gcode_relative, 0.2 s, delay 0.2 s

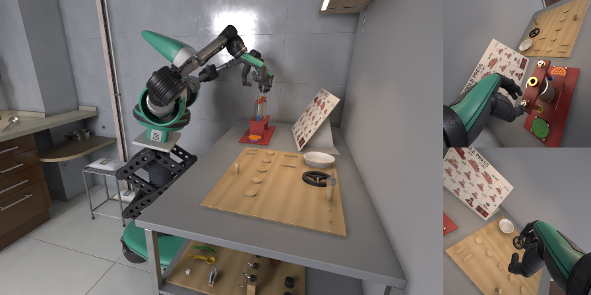R 471 -235 327, 6 0 -100, 100 1 5, 17, tips 17 24 106, 17 70 108, 6 43 74, -10 40 66, -21 39 59. L 552 239 256, 0 0 -100, -60 80 0, 20, tips 15 -29 124, 24 -65 126, 6 -63 124, -9 -41 59, -22 -39 54. Base. Camera 393 -1259 447, -5 94 -35, 100 6 0

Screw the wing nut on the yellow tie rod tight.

T1 G91 G1 X0.0 Y0.0 Z0.0 A0.0 B0.0 C0.0 S17.2
T2 G91 G1 X0.4 Y0.0 Z0.3 A-0.1 B-0.1 C22.7 S28.1
T2 M100 (little) -0.1 0.2 1.0
